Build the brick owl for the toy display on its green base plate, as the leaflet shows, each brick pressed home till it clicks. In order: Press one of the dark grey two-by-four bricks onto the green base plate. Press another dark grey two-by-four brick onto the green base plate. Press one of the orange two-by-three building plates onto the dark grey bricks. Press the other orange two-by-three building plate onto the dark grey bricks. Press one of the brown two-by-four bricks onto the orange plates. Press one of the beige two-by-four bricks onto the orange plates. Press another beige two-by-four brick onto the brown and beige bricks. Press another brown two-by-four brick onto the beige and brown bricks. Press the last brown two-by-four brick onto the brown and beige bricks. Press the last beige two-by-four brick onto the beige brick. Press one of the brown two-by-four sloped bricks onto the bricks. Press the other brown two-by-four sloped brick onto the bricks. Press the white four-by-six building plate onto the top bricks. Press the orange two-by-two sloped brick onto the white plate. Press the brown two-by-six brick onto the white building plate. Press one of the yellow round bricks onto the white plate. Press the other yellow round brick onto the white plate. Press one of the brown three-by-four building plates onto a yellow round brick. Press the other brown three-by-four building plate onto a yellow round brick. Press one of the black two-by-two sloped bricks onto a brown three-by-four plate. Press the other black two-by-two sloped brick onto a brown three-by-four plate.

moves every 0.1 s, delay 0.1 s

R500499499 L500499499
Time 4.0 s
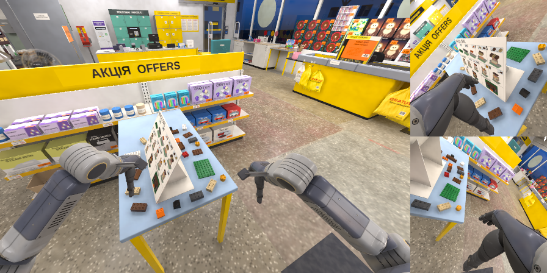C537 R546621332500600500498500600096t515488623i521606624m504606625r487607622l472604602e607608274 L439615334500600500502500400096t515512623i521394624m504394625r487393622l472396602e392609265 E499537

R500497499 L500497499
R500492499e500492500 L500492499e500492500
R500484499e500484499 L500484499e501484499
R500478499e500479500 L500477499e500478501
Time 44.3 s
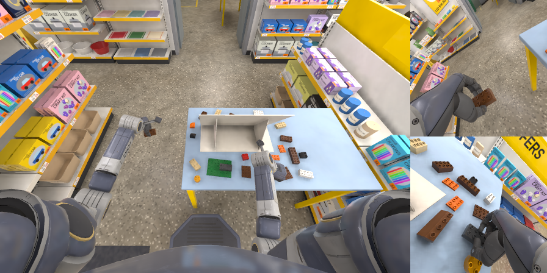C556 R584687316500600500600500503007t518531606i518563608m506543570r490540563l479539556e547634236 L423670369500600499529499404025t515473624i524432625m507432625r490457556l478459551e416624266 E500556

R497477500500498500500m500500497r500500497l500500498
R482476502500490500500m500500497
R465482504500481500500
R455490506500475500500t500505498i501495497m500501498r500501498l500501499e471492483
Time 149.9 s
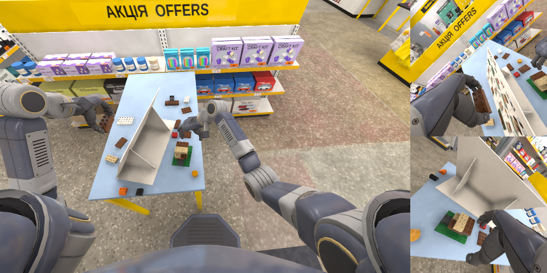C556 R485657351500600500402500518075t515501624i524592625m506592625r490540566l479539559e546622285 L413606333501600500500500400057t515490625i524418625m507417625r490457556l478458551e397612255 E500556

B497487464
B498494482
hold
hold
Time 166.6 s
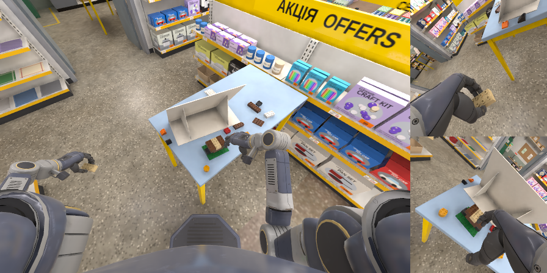C556 R534657330499600500429499570075t515501624i524592625m506592625r490540566l479539559e552635242 L354676318500600501480501402025t514474624i523433625m505433625r490457556l478458551e382599231 E500556

R497502502 B524442562
B524442563
B523443563
B522445562
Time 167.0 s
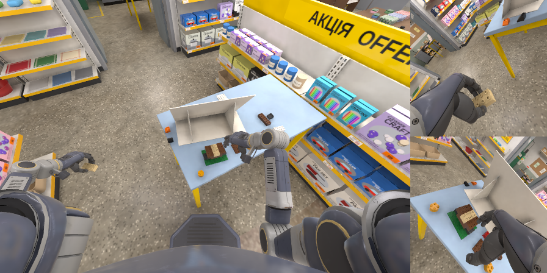C556 R536657333500600500429500570075t515501624i524592625m506592625r490540566l479539559e556635247 L356678321501600501480501402025t514474624i523433625m505433625r490457556l478458551e386598235 E500556

B521447558
B518452551
B515459544
B512467535
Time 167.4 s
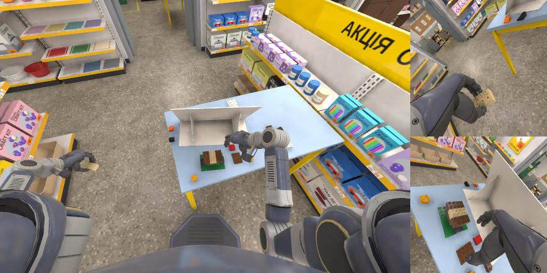C556 R535658334499600500429500570075t515501624i524592625m506592625r490540566l479539559e552635245 L355677322500600501480501402025t514474624i523433625m505433625r490457556l478458551e381598236 E500556

B508476526
B504487515
hold
hold
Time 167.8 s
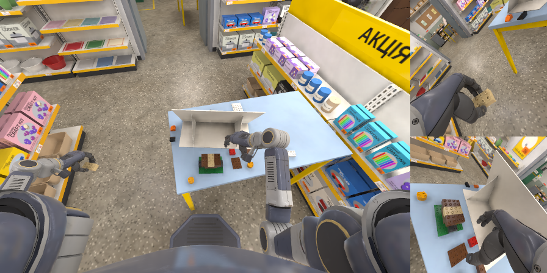C556 R535658333499600500429500570075t515501624i524592625m506592625r490540566l479539559e554635247 L356677321500600501480501402025t514474624i523433625m505433625r490457556l478458551e384598235 E500556

hold
hold
hold
hold
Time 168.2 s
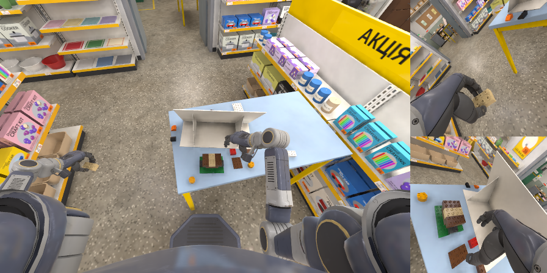C556 R536657334500600500429500570075t515501624i524592625m506592625r490540566l479539559e556635247 L356677322501600501480501402025t514474624i523433625m505433625r490457556l478458551e385598235 E500556

hold
hold
hold
hold
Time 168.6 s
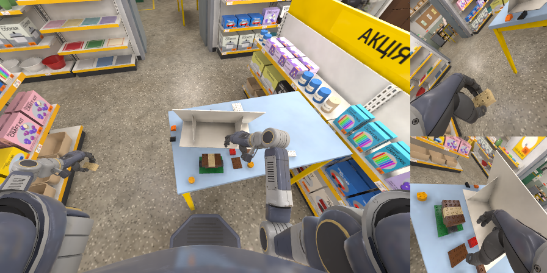C556 R536657334500600500429500570075t515501624i524592625m506592625r490540566l479539559e556635247 L356677322500600501480501402025t514474624i523433625m505433625r490457556l478458551e385598235 E500556

R510500502500503500500 L516497500500504500500
R520500505500506500500 L532495501500508500500
R527500508500508500500 L544494501500510500500t502466487m500518492e501498489
R530501509500509500500 L552493501500512500500e500497490
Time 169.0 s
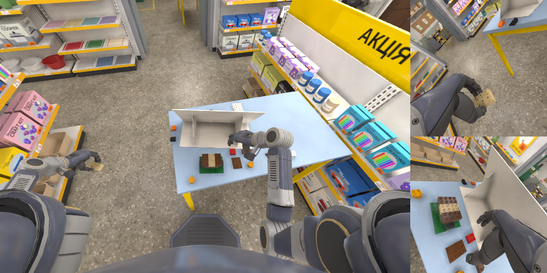C556 R543658336500600500434500575075t515501624i524592625m506592625r490540566l479539559e556635248 L368676322501600501470501405025t514474624i523433625m505433625r490457556l478458551e386598232 E500556

R526501507500508500500 L556493501500514500500e499497493
R519500505500506500500 L557493502500515500500e499497497
R511500503 L557492502500514500500e498497501
R504500500500501500500 L558492502500514500500e498498505
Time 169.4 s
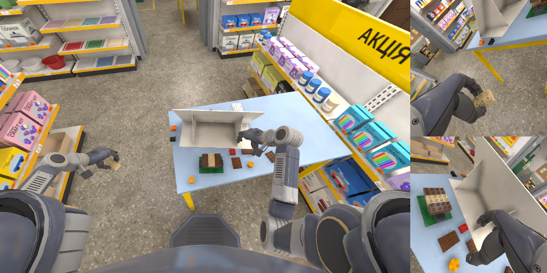C556 R551658339500600500442500581075t515501624i524592625m506592625r490540566l479539559e556635250 L393673324500600501450501413025t513474624i523434625m506433625r490457556l478458551e385597230 E500556

L559493501500515500500e497498510
L558493501500515499500e497498515
L558493502500514499500e497499519
L558493502500514500500e498500523
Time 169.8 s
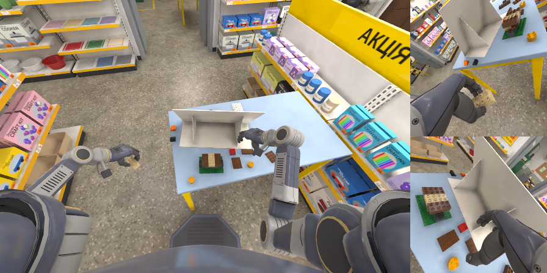C556 R551658339500600500442500581075t515501624i524592625m506592625r490540566l479539559e556635250 L415671325500600500434500425025t513474624i523434625m506433625r490457556l478458551e384596233 E500556

L558493502500514500500e499501527
L558492502500514500500e501502531
L558492501500514500500e503503535
L557493501500514499500e506503538
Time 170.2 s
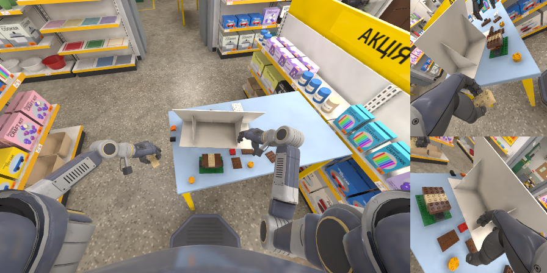C556 R551658339500600499442500581075t515501624i524592625m506592625r490540566l479539559e556635250 L444667326500600500418500443025t513474624i523434625m506433625r490457556l478458551e383596249 E500556

L557493502500515499500
L558493502500515500500t504466486i499518494m499518491
L558493501501514500500
L557493501501514500500e523503545
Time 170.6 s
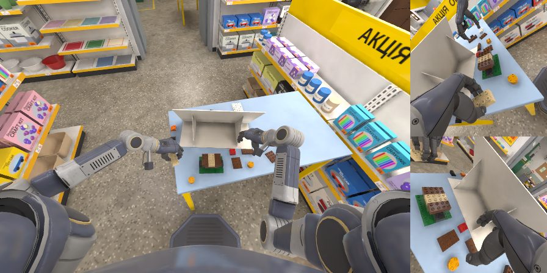C556 R551658339500600499442500581075t515501624i524592625m506592625r490540566l479539559e556635250 L470664327500600500407500464025t514474624i524434625m505434625r490457556l478458551e390598268 E500556

L557493502500514500500e527501547
L557493502500514499500e532501545
L556493501500514499500e535501541
L552493501501513500500e537499537
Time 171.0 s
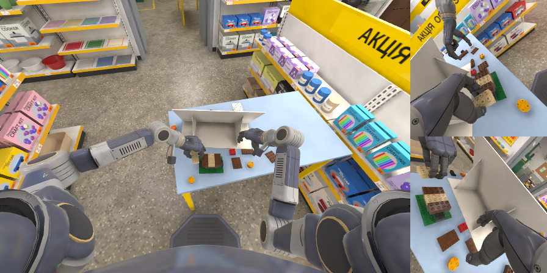C556 R551658339500600499442500581075t515501624i524592625m506592625r490540566l479539559e556635250 L492662328500600500402500482025t513474624i524434625m505434625r490457556l478458551e399599284 E500556

R500499499 L543494501501510500500e533498529
L532496500500508500500e526498520
L517498499t505465486
L505499499501501499500
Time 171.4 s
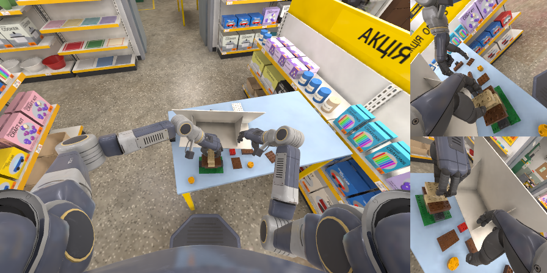C556 R551658338500600499442500581075t515501624i524592625m506592625r490540566l479539559e555635249 L509660329499600499400499497025t514474624i524434625m505434625r490457556l478458551e414598298 E500556

hold
hold
hold
hold
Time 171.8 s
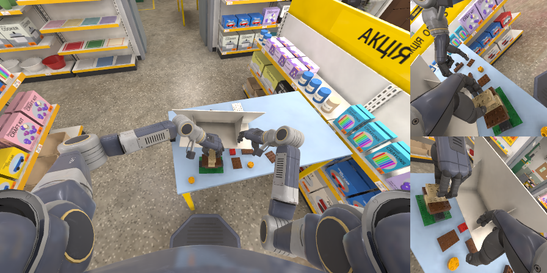C556 R551658339500600499442500581075t515501624i524592625m506592625r490540566l479539559e556635250 L509660329500600500400500497025t514474624i524434625m505434625r490457556l478458551e414598297 E500556

L499500499
hold
hold
hold
hold
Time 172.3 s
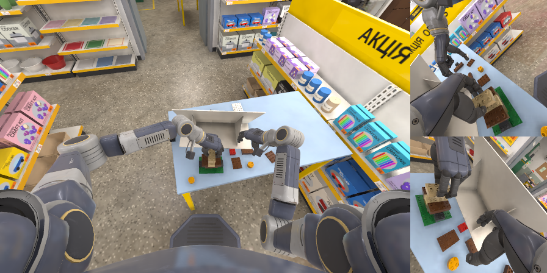C556 R551658339500600499442500581075t515501624i524592625m506592625r490540566l479539559e556635250 L509660329500600500400500497025t514474624i524434625m505434625r490457556l478458551e414598297 E500556

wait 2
L499506499
L499513499
L499515499499499500500
L500512499
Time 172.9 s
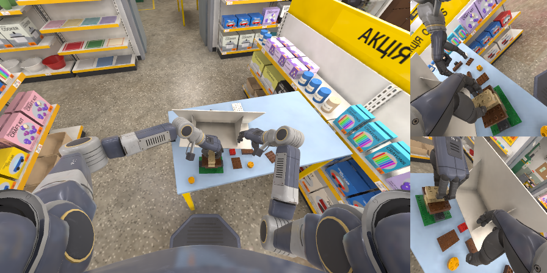C556 R551658339500600499442500581075t515501624i524592625m506592625r490540566l479539559e556635250 L509665329500600500400500496025t514474624i524434625m505434625r490457556l478458551e415600296 E500556

L500508499
L500504499
L499502498501500500500
L499500498
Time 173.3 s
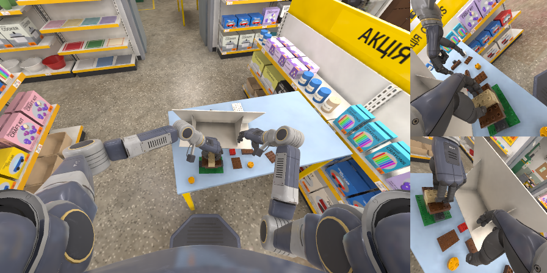C556 R551658339500600499442500581075t515501624i524592625m506592625r490540566l479539559e556635250 L509667329500600500400500496025t514474624i524434625m505434625r490457556l478458551e415602295 E500556

L500500499
L502500499
L501500500
L499500501
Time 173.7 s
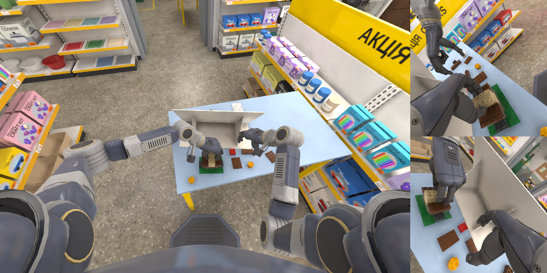C556 R551658339500600499442500581075t515501624i524592625m506592625r490540566l479539559e556635250 L509667329500600500400500496025t514474624i524434625m505434625r490457556l478458551e416602296 E500556

L499502500
L499504499
L499506498
L499509499t506465486m501517493
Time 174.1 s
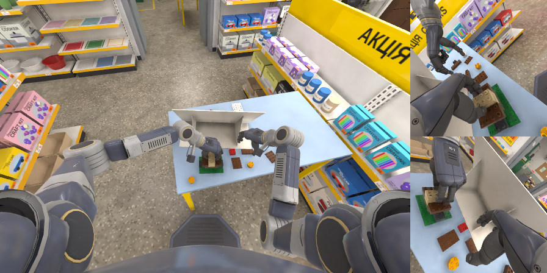C556 R551658339500600500442500581075t515501624i524592625m506592625r490540566l479539559e556635250 L509668330501600500400501496025t514474624i524434625m505434624r490457556l478458551e416602295 E500556

L499511499
L498513498t504464485e503501501
Le503501502
L498511497499501502500
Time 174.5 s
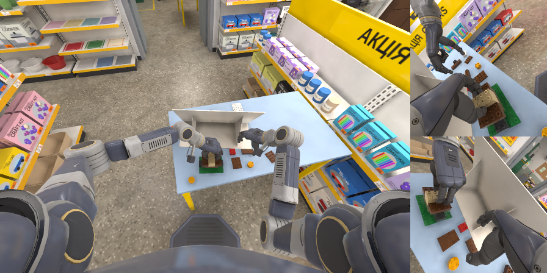C556 R551658339500600500442500581075t515501624i524592625m506592625r490540566l479539559e556635250 L509669330501600500400501496025t515474624i524434625m507434624r490457556l478458551e416602296 E500556

hold
hold
R503504502501493500500t500499500i500502500m500502500 L499507497t502481495i499509498m499508497
R505509505501484500500 L499504497t500499500i500501500m500501500
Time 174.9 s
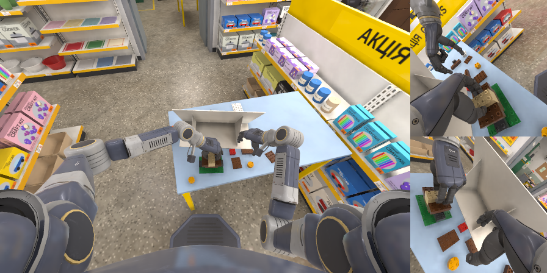C556 R551659339500600500438500579076t515501624i524592625m506592625r490540566l479539559e556635251 L509669330500600500400500496025t515475624i524434625m507434624r490457556l478458551e416602297 E500556

R508514508500477500500i500501500 L499501498t500501500i500499500m500499500
R510517509500472500500t500499500 L499499498500500500500t500502500i500497500m500498500
R510519510500468500500 L499498498t500503500i500496500m500497500
R510519510501467499500 L499496497t500507500i500492500m500492500r500501502l500501501
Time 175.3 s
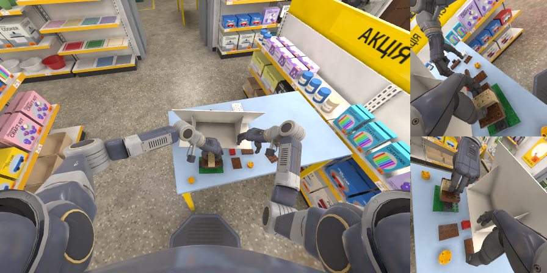C556 R555667343500600500412500547078t515500624i524593625m506594625r490540566l479539559e561632263 L509668329500600500400500496032t515478624i524431625m507431625r490457556l478458551e416601296 E500556

R510518509501469499500 L500489498t500506500i500494500m500492500r500500504l501502505
R508517508500471500500 L500483499t500503500m499495500r500501504l500501503
R507513507500476500500 L500481499i499499500r501503504l501502506
R505509505501483500500 L500482499r500502504
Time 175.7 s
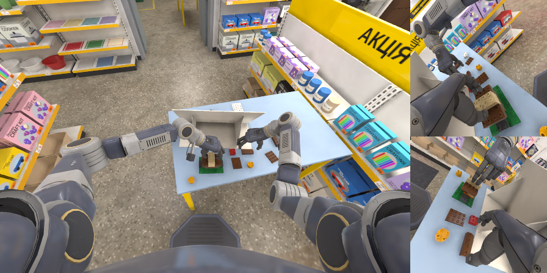C556 R559674347500600500400500505079t515500624i524593625m506594625r490540566l479539559e567626277 L509662329500600500400500496043t515483624i524425625m506424625r490459561l478460555e414599296 E500556

R503505501501491500500 L500489499t500499500r500501505
L499496499l500500502
hold
Lr500500501
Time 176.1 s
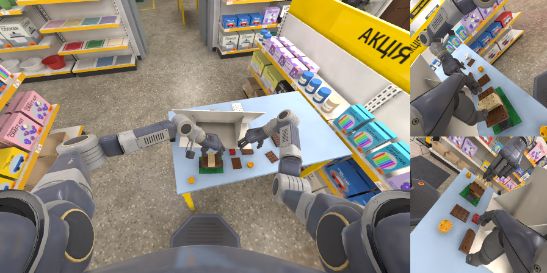C556 R560676348500600501400500497079t515500624i524593625m506594625r490540566l479539559e568624279 L509659329500600500400500496042t515482624i523425625m506424625r490460565l478461559e414598297 E500556

L500500499
hold
R498500500
hold
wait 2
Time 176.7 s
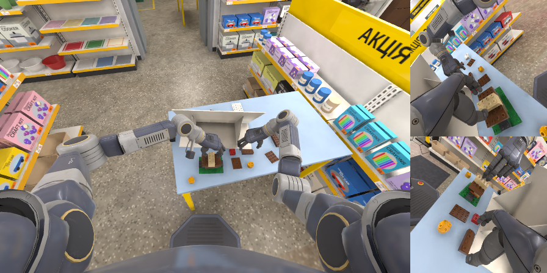C556 R559676348500600501400500497079t515500624i524593625m506594625r490540566l479539559e568624279 L509660329500600500400500496042t515482624i523425625m506424625r490460566l478461559e414598297 E500556

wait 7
R500507499
R501516499499500500500
R501520499
R500519499500499499500
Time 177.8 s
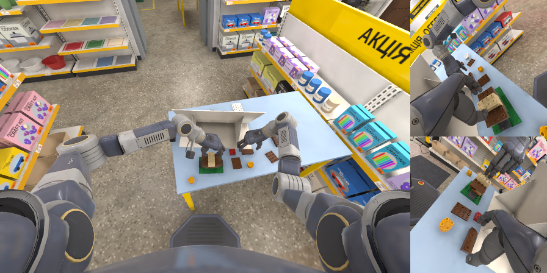C556 R560682348499600500400499497079t515500624i524593625m506594625r490540566l479539559e568624280 L509660329500600500400500496042t515482624i523425625m506424625r490460566l478461559e414598297 E500556

R500516499
R500511499500499500500t500505500i500495500m500496500
R500505499i500494500m500495500
Rt500505500m500495500
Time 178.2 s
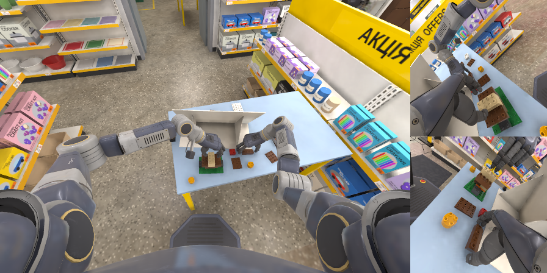C556 R560687348500600499400500496072t515503624i524589625m506591625r490540566l479539559e569623281 L509660329500600500400500496042t515482624i523425625m506424625r490460566l478461559e414598297 E500556

Rt500505500i500494500m500495500
R500499499500501500500t500505500i500494500m500495500
Rt500505500i500495500m500495500
Rt500501500i500499500m500495500
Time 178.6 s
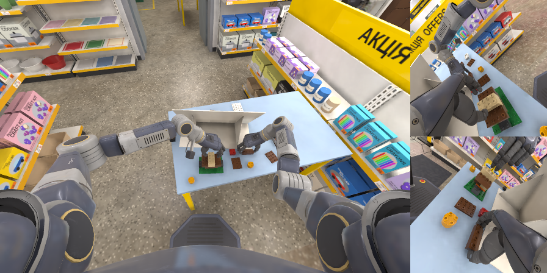C556 R560687348500600499400500497062t515508624i524584625m506585625r490540566l479539559e569623281 L509660329500600500400500496042t515482624i523425625m506424625r490460566l478461559e414598297 E500556

Rm500495500
Rt500504500i500498500m500499500
R499497499t501513500i499494500m500497500r500500498l500500498 L498499499
R499487499t501520499i499491500m500494499r500500497 L489499497500498500500
R498474498500502500500m500492498l501500497 L479499495500495500500e481499488
